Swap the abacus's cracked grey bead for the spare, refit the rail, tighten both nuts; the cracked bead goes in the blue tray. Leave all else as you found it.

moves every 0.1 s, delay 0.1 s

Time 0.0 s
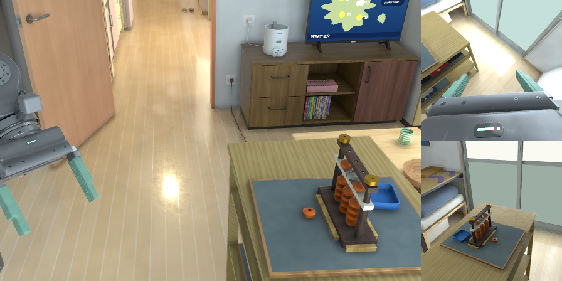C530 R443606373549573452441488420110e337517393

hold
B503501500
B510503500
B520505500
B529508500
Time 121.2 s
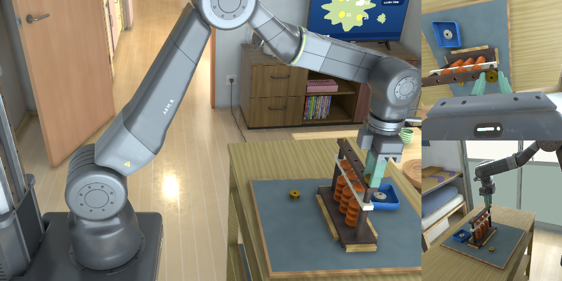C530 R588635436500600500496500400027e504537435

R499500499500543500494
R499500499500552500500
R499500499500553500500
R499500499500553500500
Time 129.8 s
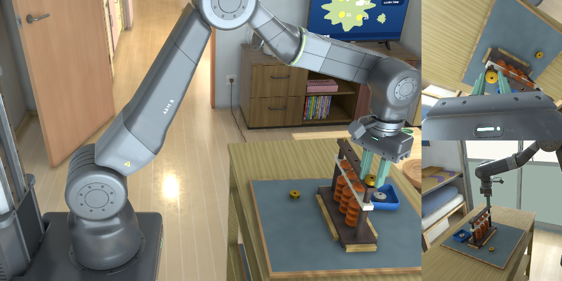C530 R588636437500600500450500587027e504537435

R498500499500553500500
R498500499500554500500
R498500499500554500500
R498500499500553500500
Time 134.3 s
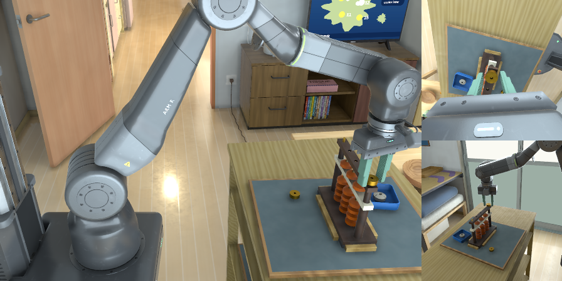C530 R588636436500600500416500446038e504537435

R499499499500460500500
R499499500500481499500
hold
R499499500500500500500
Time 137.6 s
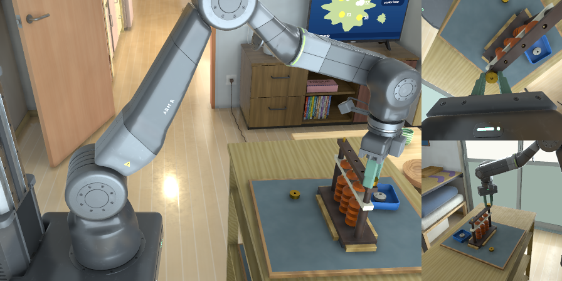C530 R588636437500600500570500572027e504537435

R499499499500531500500
R499499499500525500500
R499499499500513500500
hold
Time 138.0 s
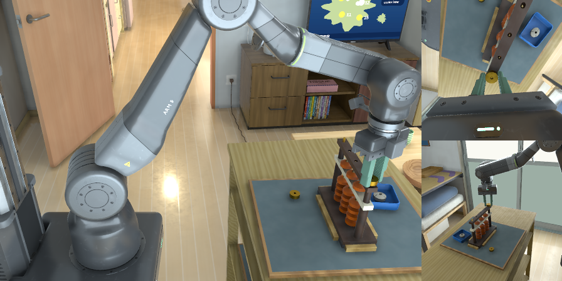C530 R588636436500600500588500548027e504537435

hold
R499499500500504500514
hold
R499499500500503500500
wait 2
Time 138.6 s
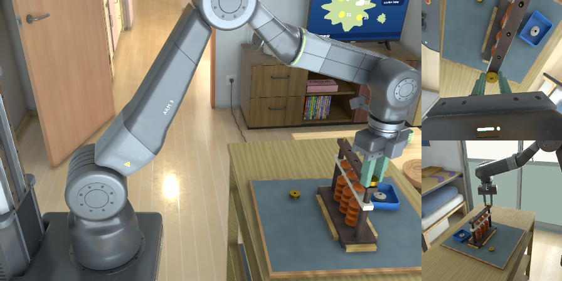C530 R588636436500600500588500547038e504537435

hold
R498494500500499500500
R497484502500496500500
R491479511500490500510
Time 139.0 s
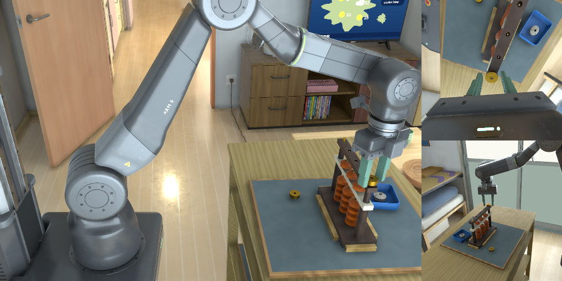C530 R587634437500600500588500547041e503536435

R482483524500482500500
R478489530500472500500
R480494529501460500500
R479497528501452500500
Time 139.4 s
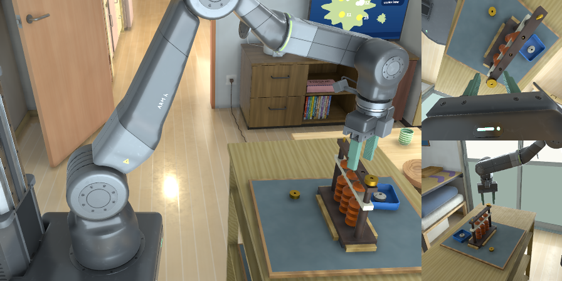C530 R580628447500600500567500575051e495532439

R476498532500450500500
R474500536500450500500
R475505536500450500500
R477510532500450500500
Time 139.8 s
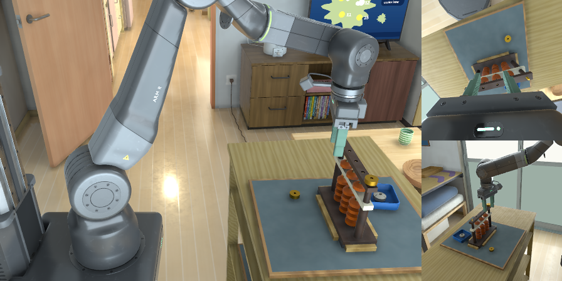C530 R570628462500600500496500600051e488529444

R480515528500450500500
R482524524501450500500
R483535522501451500500
R486543518500452500500
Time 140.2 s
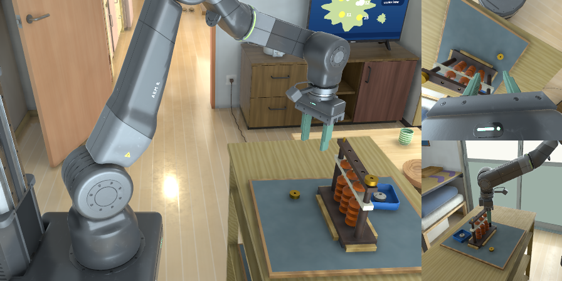C530 R562637475500600500427500568051e488531450

R490547513500454500500
R494549508501457500500
R496550504501460500500
R497543501500467499500
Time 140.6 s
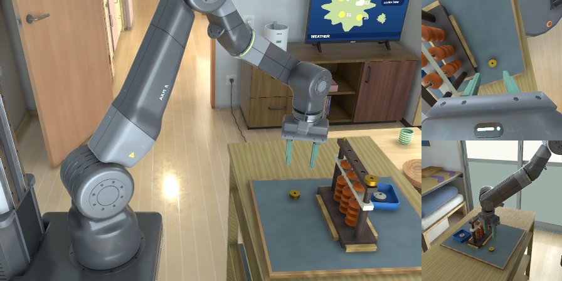C530 R558659480499600500400499506051e496538458

R498530500500476499500
R499517499501486500500
R499506499501494500500
hold
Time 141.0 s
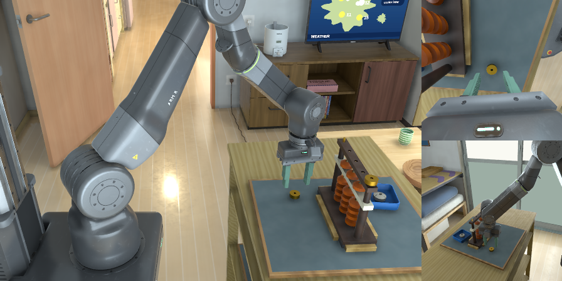C530 R558671481500600501403500475051e501542461

R499499499
hold
R500502499500501500491
R499508499
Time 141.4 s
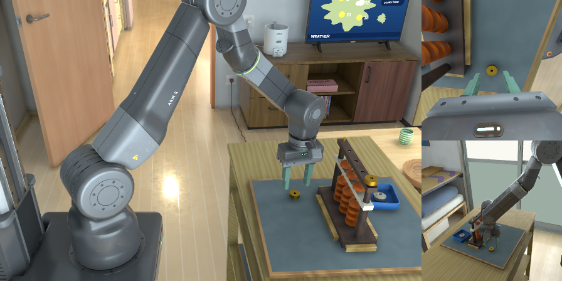C530 R558672481500600501403500474051e501543461

R499512499
R499513499499500500500
R499512499
R499511499
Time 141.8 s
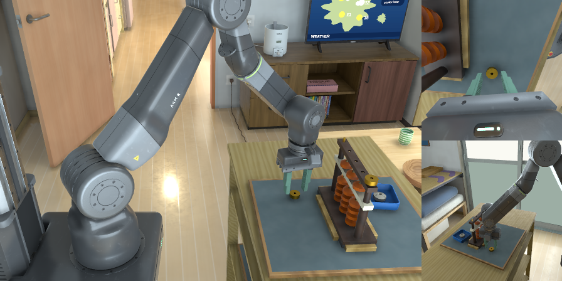C530 R558677481500600500403500475042e504546463

R499507499
R499503499
hold
hold
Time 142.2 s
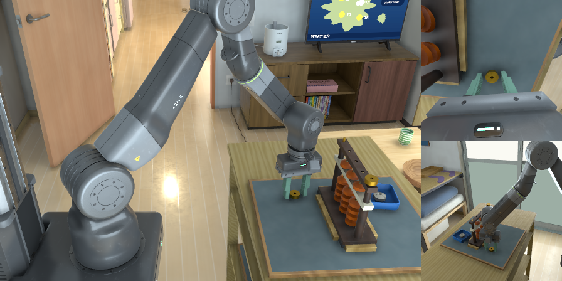C530 R558680481500600500403500475042e505547464

hold
R499499500500500500482
hold
R499499499
hold
